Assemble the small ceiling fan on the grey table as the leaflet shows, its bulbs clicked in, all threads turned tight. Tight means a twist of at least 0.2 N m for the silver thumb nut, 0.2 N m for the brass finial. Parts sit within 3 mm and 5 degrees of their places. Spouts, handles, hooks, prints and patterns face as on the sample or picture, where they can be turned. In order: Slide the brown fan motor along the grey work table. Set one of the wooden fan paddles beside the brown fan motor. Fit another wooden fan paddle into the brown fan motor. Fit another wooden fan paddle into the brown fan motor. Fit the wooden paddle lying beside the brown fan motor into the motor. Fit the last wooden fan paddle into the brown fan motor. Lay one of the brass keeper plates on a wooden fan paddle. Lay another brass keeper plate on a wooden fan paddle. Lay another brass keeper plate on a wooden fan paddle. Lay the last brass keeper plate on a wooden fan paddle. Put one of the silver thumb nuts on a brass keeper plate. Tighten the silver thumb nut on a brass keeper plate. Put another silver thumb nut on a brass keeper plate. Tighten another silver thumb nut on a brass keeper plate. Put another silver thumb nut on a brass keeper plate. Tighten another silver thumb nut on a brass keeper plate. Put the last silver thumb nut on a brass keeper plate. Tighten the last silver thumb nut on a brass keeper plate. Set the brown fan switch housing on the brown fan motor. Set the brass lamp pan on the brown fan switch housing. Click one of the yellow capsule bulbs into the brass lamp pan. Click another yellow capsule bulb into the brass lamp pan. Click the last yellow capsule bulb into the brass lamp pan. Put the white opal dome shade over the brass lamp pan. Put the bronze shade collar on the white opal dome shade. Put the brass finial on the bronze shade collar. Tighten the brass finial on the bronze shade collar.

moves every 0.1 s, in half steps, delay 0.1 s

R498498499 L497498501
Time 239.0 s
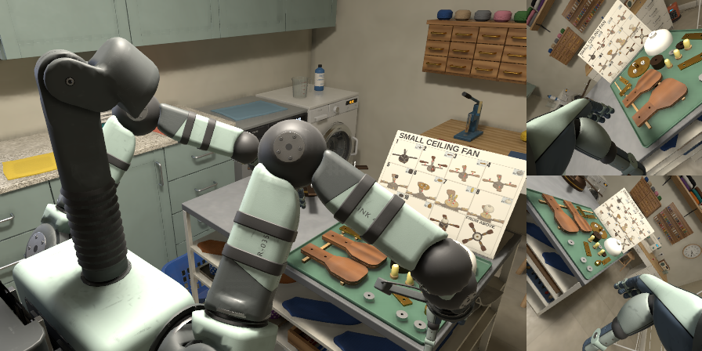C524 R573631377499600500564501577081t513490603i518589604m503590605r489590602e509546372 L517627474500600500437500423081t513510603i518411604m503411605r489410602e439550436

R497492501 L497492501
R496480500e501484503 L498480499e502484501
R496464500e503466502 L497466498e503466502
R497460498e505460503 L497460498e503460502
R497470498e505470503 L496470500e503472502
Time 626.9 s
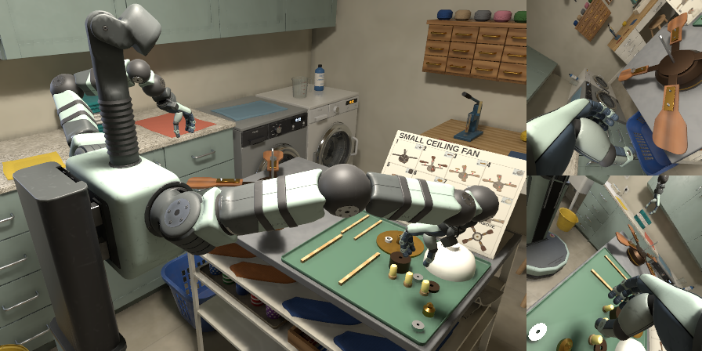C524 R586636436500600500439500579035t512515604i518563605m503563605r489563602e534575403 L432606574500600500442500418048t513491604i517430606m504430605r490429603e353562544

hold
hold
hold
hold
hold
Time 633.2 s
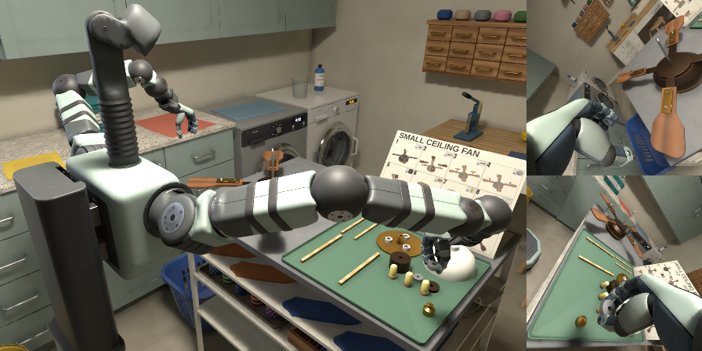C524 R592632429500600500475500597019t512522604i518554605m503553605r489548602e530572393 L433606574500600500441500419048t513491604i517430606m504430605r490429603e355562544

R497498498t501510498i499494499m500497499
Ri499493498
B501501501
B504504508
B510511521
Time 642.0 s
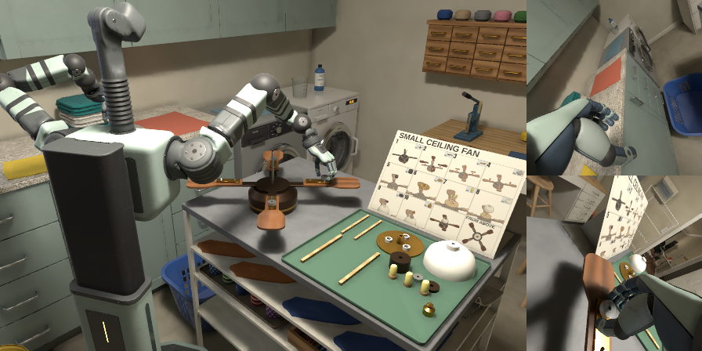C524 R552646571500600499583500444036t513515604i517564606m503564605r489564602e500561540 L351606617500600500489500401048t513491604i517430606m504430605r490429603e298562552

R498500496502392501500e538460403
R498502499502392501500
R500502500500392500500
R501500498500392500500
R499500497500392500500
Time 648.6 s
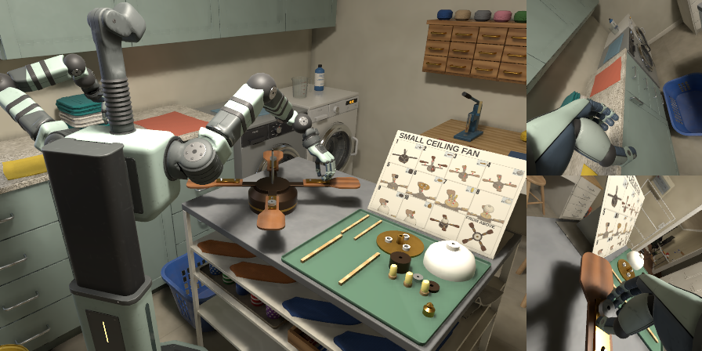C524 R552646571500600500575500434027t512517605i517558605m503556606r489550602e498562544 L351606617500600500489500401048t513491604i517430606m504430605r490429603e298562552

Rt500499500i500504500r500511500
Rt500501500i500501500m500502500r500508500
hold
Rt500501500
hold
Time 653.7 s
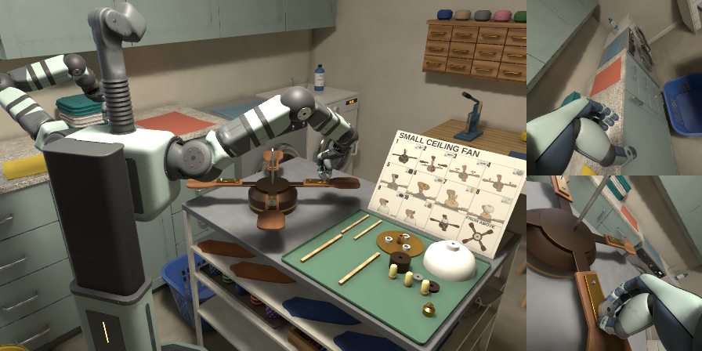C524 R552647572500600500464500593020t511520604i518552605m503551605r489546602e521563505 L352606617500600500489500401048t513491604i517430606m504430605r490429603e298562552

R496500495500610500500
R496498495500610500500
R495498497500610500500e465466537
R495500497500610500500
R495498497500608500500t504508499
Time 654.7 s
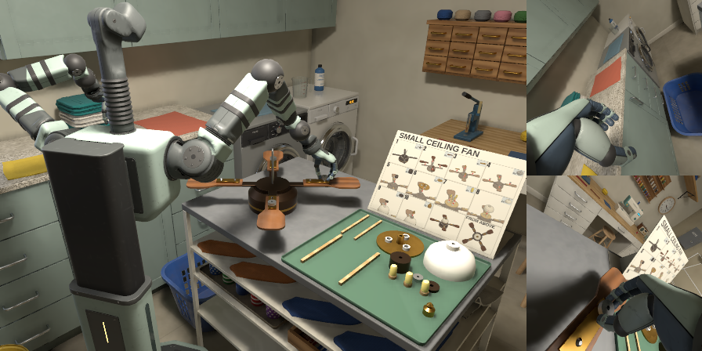C524 R552647570500600500600500497020t513521605i518554606m503552606r489546602e501551528 L352606617500600500489500401048t513491604i517430606m504430605r490429603e298562552

R496498500500604500500
R494498501500566500500
R496498502500526500500
hold
hold
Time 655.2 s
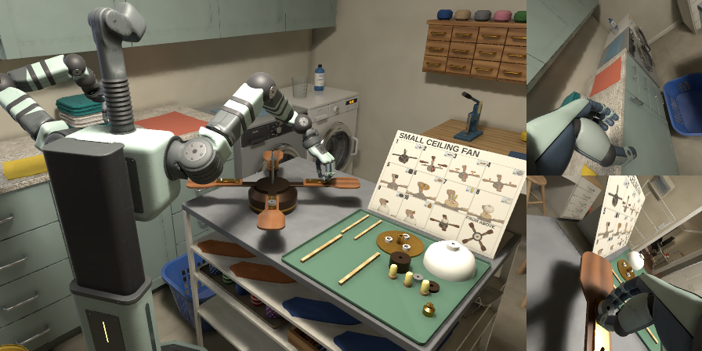C524 R552647570500600499575500434020t513521605i518554606m503552606r489546602e497562544 L352606617500600500489500401048t513491604i517430606m504430605r490429603e298562552

R497498501t501506499i500494498m500497499
Rt500502500i500498500m500499500
Rt500499500i500501500m500501500
Rr500501500
Rt500499500m500501500r500502500
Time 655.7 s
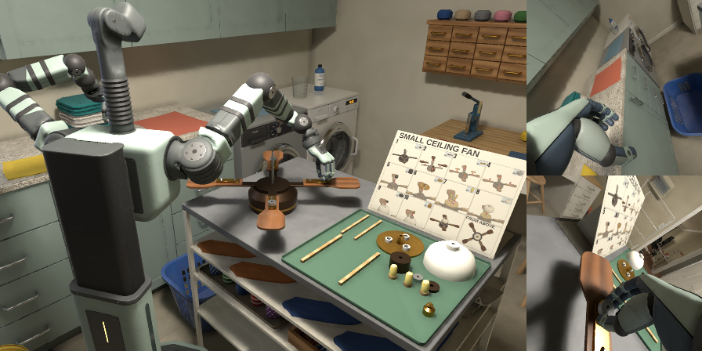C524 R552647570500600499576500434022t513520605i518556606m503553606r489546602e497562544 L351606617500600500489500401048t513491604i517430606m504430605r490429603e298562552

Rt500498500i500500499
Rt500496500i500502500m500503500r500504500
Rt500494500i500507499m500508499r500508500
Rt500496500i499508499m500510498r500511500
Rt500499500i500504499m500506499r500513500
Rm500502500
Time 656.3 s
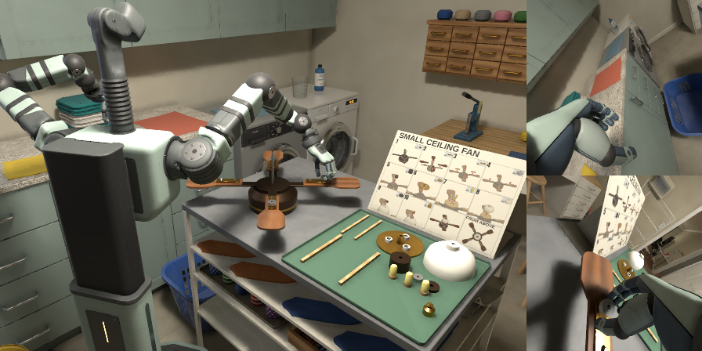C524 R552647571500600499576500435035t513515605i518563605m503562605r489556602e497562544 L351606617500600500489500401048t513491604i517430606m504430605r490429603e298562552

Ri500498500
R499498497501494498500t500499500i500501500m500501500r500503500
R499498497500458500500t500495500i500504500m500505500r500505500
R499498497500416500500i500505500r500505500
R499498497500396500500
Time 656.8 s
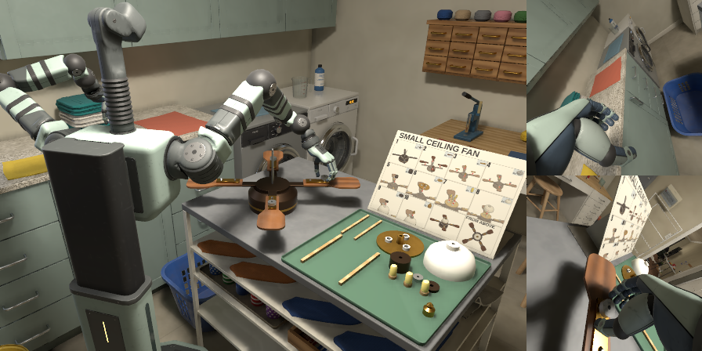C524 R552647571500600499587500451040t513513605i518565605m503566605r489565602e497559541 L351606617500600500489500401048t513491604i517430606m504430605r490429603e298562552

R498500496500392500500
R499500497500392500500
R501500498500392500500
R500500500500392500500
R500500500500392500500
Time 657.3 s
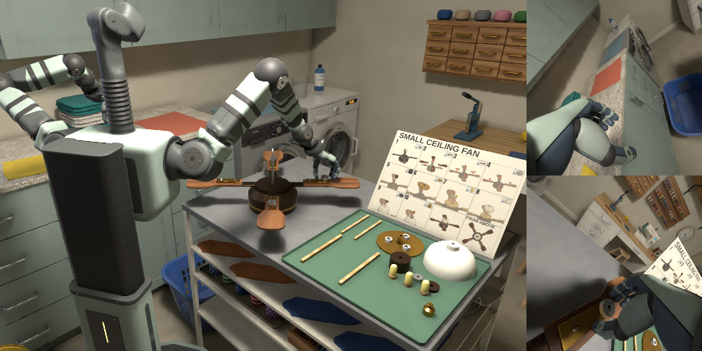C524 R551647571500600499589500546044t513511605i518568605m503568605r489568602e505548518 L351606617500600500489500401048t513491604i517430606m504430605r490429603e298562552

R498500499500392500500
R498500499500392500500e544536442
R500500500500390500500
R500498500500388500500
R499498497500390500500
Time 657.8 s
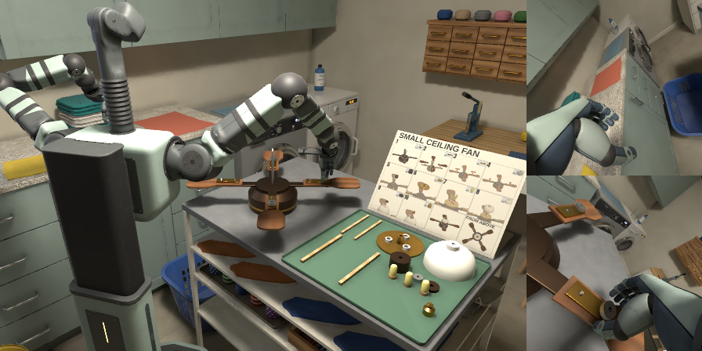C524 R551647571500600500511500599044t513511605i518568605m503568605r489568602e516555501 L351606617500600500489500401048t513491604i517430606m504430605r490429603e298562552

R497498498500390500500t500503500i500498500m500498500r500498500
R497500498500392500500t500506500i500495500m500495500r500495500
R497500498500392500500t500505500
R498498496500392500500i500499500m500499500
R499498494498390499500t500507499i500497500m500499500
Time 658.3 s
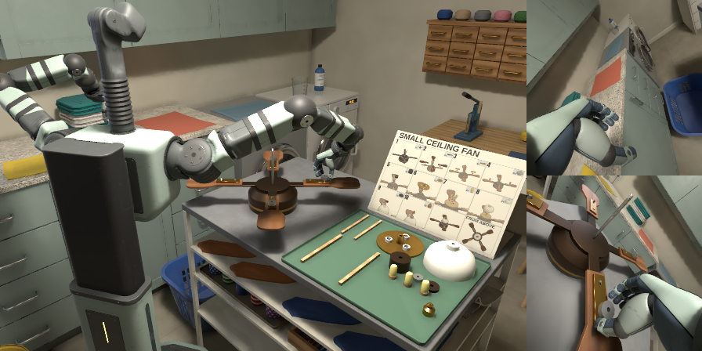C524 R551647572500600500423500564036t513516605i518563605m503564605r489564602e524571510 L352606617500600500489500401048t513491604i517430606m504430605r490429603e298562552

R499498494498392499500t500501500i500500501
R498498496497400501500t500504499i500497500m500498500
R495498497499438502500t500497500i500499500
R494496498499476502500t500498500
R496496495
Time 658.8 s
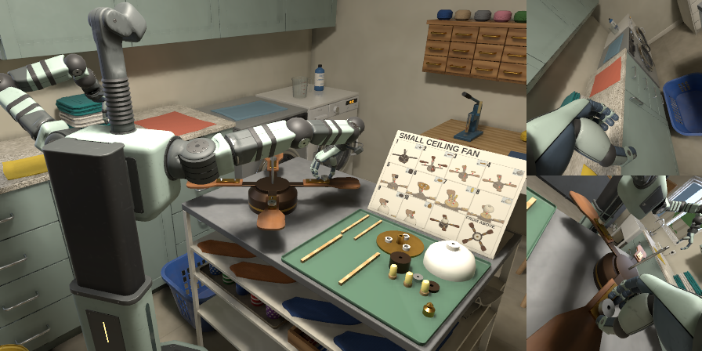C524 R552647571499600500400499492031t513518604i518561605m503562605r489563602e523591527 L352606617500600500489500401048t513491604i517430606m504430605r490429603e298562552

Rt500501500i500498500m500498500r500498500
Rt500504500i500495500m500495500r500494500
Rm500495500
Rt500504500i500495500m500495500r500494500
Rt500499500i500495500m500495500r500494500
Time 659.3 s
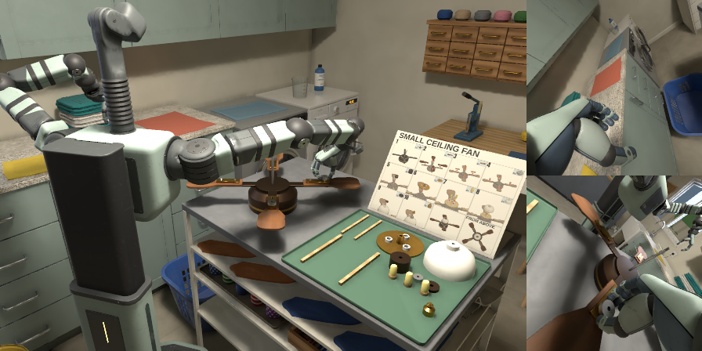C524 R552647571499600500400499491026t513519604i518557605m503558605r489558602e523592527 L352606617500600500489500401048t513491604i517430606m504430605r490429603e298562552

Ri500495500m500495500r500494500
Ri500499500m500495500r500494500
Rm500495500r500494500
Rm500495500r500494500
Rt500504499i500497499m500499499r500497500
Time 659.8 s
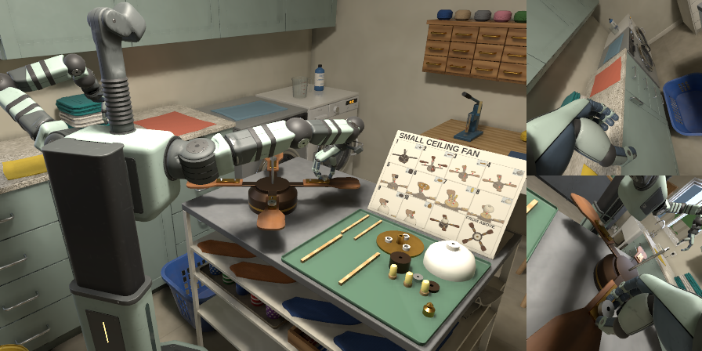C524 R551647571499600500400499491023t513518604i518555606m503552606r489549603e523592527 L351606617500600500489500401048t513491604i517430606m504430605r490429603e298562552

Rt500506499i500495499
Ri500496499
R499498497501506498500m500498499
R499498497501544498500t500505499i500496499
R499498497501584498500t500505499i500495499m500497499e515436439
R498498496502604501500t501506499i499494499
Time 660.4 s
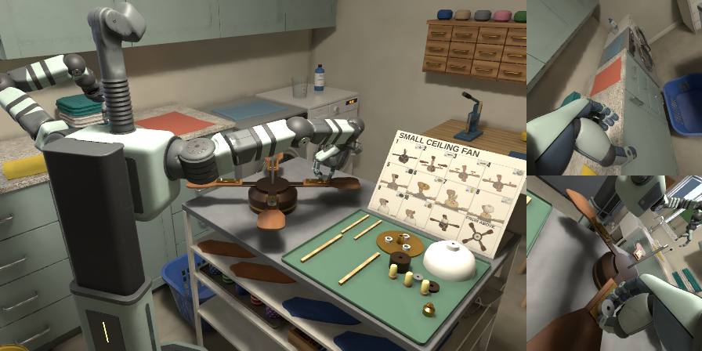C524 R552647571500600500400500503021t513520604i518554605m503552605r489547603e524589524 L351606617500600500489500401048t513491604i517430606m504430605r490429603e298562552

R497498498502608501500t501507499
R497500498502610501500t502508499i499494498m501496499
R497498498502610501500m501497499e474412448
R498498496500608500500
R498498496500610500500t503509498
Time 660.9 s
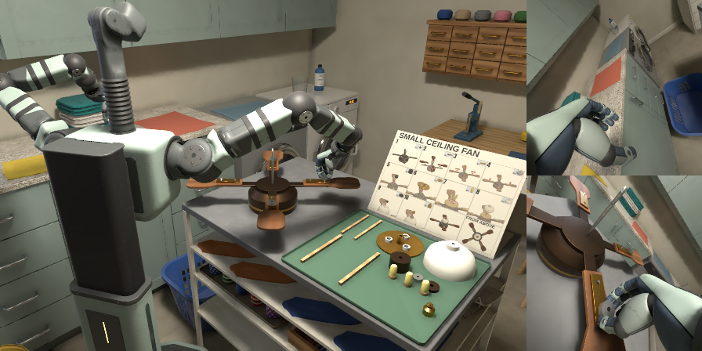C524 R552647572500600500446499584020t511519604i518552605m503551605r489547603e522566508 L352606617500600500489500401048t513491604i517430606m504430605r490429603e298562552

R498498496500610500500
R497498498500608500500e465452495
R497498498498610499500
R495498497498608499500
R494498498500608500500t504507499
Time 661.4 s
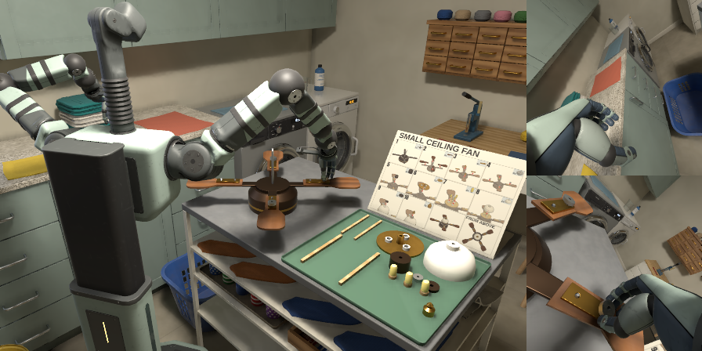C524 R552647571500600500541500591020t512521604i518554605m504552606r489547603e513552504 L352606617500600500489500401048t513491604i517430606m504430605r490429603e298562552

R494498498500608500500
R496498500500608500500
R496498500500608500500
R494498501500608500500
R494498501498610499500
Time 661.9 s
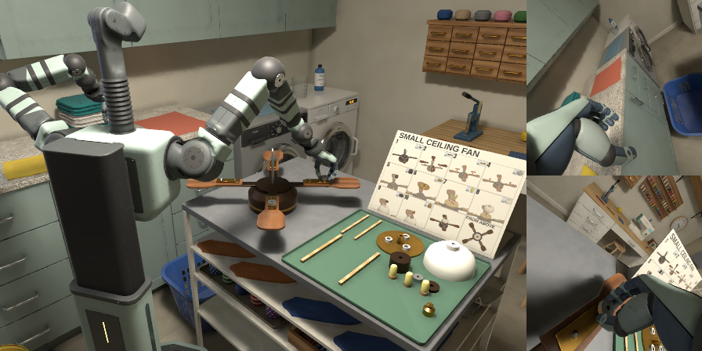C524 R552647570500600500598500518020t514521604i518555605m504552605r489547603e502548524 L351606617500600500489500401048t513491604i517430606m504430605r490429603e298562552

R496498502500610500500
R494498501500604500500
R494498501500566500500
Rt501508498i500493498m500497499
R496498502502504501500
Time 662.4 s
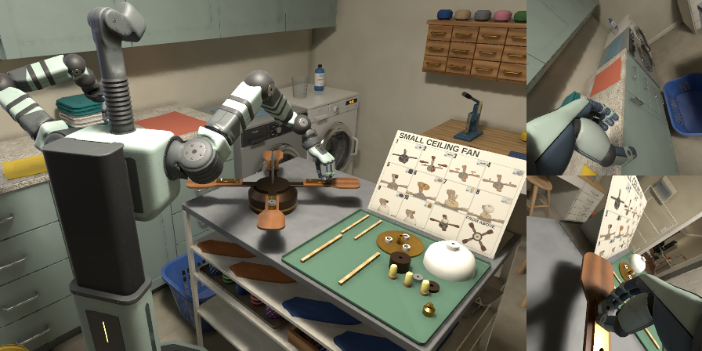C524 R552647570501600499576499436020t514521604i518554605m504552605r489547603e496561544 L351606617500600500489500401048t513491604i517430606m504430605r490429603e298562552

hold
R496498502t500504499i499495499m500498499
Rt500501500i500498500m500499500
Rt500499500i500500499m500501500
Ri500500499r500501500
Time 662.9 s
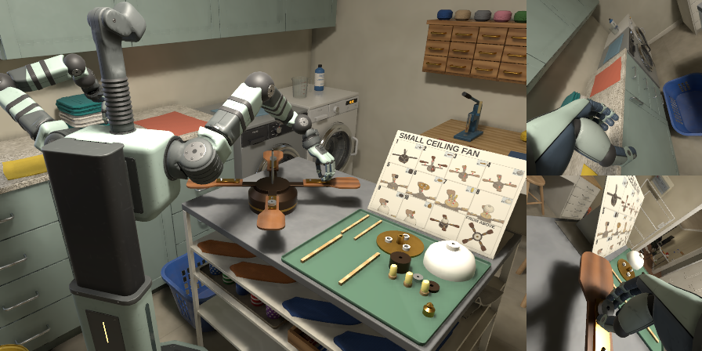C524 R552647570500600500575500434021t513521604i518555606m503553606r489547603e496561544 L351606617500600500489500401048t513491604i517430606m504430605r490429603e298562552

Rt501499500i500500499r500502500
Rt501498500i500501500m500501499
Rt500496500i500502500m500502499r500504500
Rt500494500i500506500m500508499r500508500
Rt499496500i499506500m501509499r500510500
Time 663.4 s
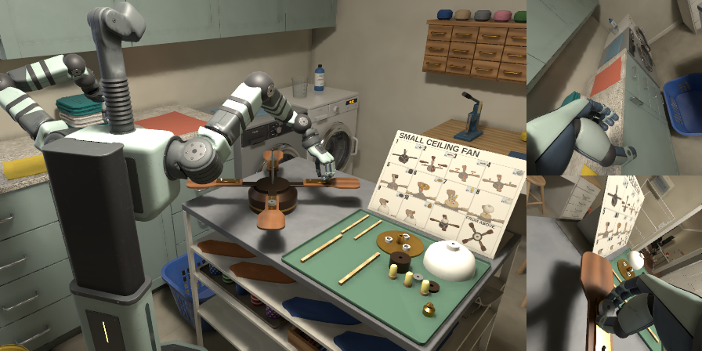C524 R552647571500600500575500434026t514519604i518558605m503556606r489549603e496561544 L351606617500600500489500401048t513491604i517430606m504430605r490429603e298562552

Rt499499500i499504500r500510500
R500498496500492500500t499501500i500501500m500502500r500508500
R500498496499456502500t500498500i500503500m500503500r500508500
R500498496500416500500t500496500i500505500m499504500r500508499
R499498494500398500500i500504500
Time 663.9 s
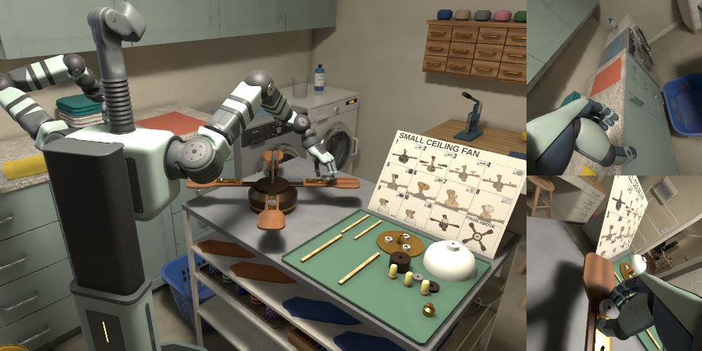C524 R552647571500600500583500445036t513515604i518563605m504564605r489563603e496559542 L351606617500600500489500401048t513491604i517430606m504430605r490429603e298562552

R498500496500392500500t500497500
R500500500500392500500
R500500500500392500500
R501500498500392500500e552498398
R501500498500392500500
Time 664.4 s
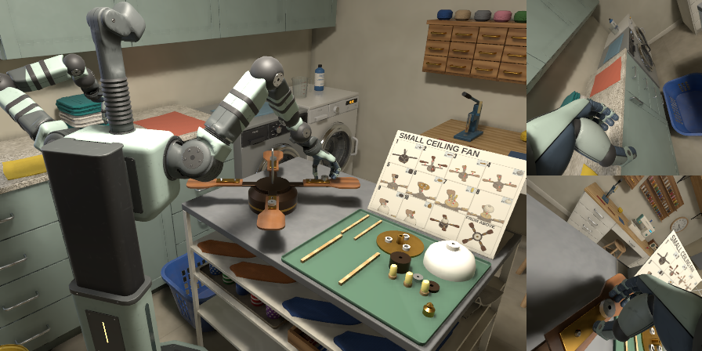C524 R551647571500600499593500536044t513511604i518567605m503568605r489568602e503547520 L351606617500600500489500401048t513491604i517430606m504430605r490429603e298562552

R499500497500392500500
R498500499500390500500
R499500502501388498500
R500500500501390498500
R498498499500390500500
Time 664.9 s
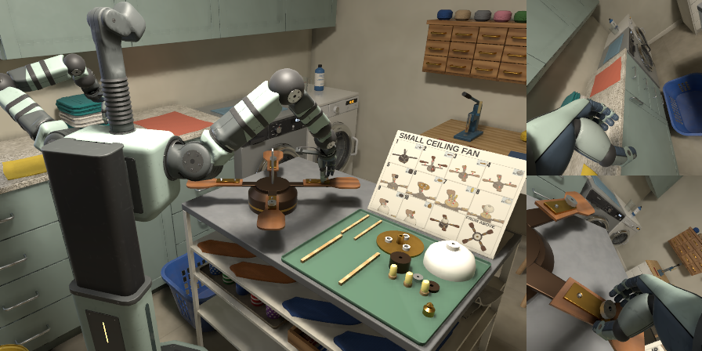C524 R551647571500600500521500598044t513511604i518567605m503568605r489568602e515554503 L351606617500600500489500401048t513491604i517430606m504430605r490429603e298562552

R497498498500392500500t500502500i500498500m500499500r500498500
R497498498500390500500t500505500i500495500m500496500r500495500
R497500498500392500500t500505500
R498498496498392499500m500496500r500496500
R499498494498392499500t500503500i500498500m500500501
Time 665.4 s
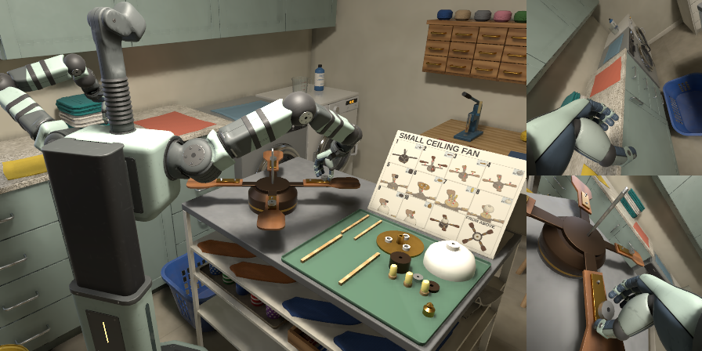C524 R551647572500600501429500571037t513515604i518563605m503565605r489565602e524571511 L352606617500600500489500401048t513491604i517430606m504430605r490429603e298562552

R499498494498392499500t500507499i500496499m500499500
R499498494497400501500t500499500i500499500m501500500
R495496497499436502500t500499500i500501500m500498500
R494496498499476502500
hold
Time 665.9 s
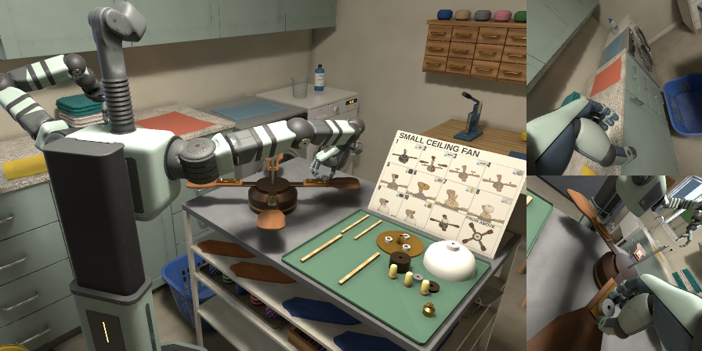C524 R552647571500600500400500493032t513517604i518561605m504563605r489563602e524592526 L352606617500600500489500401048t513491604i517430606m504430605r490429603e298562552

R496498495t500501500i500498500m500499500r500499500
Rt500504500i500495500m500496500r500496500
Rm500495500
Rt500504500i500495500m500495500r500496500
Rt500499500i500495500m500495500r500496500
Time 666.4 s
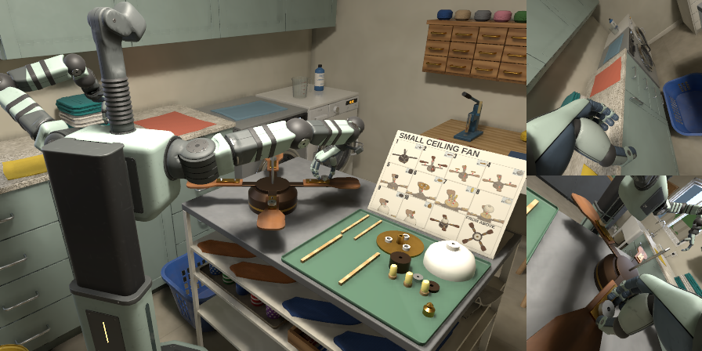C524 R552647571500600500400500491027t513519604i518558605m503559605r489560602e523592527 L352606617500600500489500401048t513491604i517430606m504430605r490429603e298562552

R497498498i500495500m500495500r500496500
Ri500495500m500495500r500496500
Ri500500499m500495500r500496500
Ri500501500m500495500r500496500
Rm500495500r500496500
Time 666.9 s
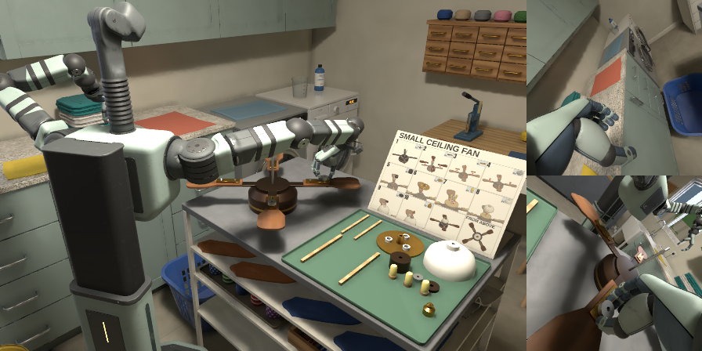C524 R551647571500600500400500491023t513518604i518554606m503552605r489554602e523592527 L351606617500600500489500401048t513491604i517430606m504430605r490429603e298562552

Rt500504499i500496499m500499499r500494500
Rt500506499i500495499
R499498497500506500500t500505499
R499500497501544498500t500505500m500498499r500498500
R499500497501584498500i500495499m501497499e516438437
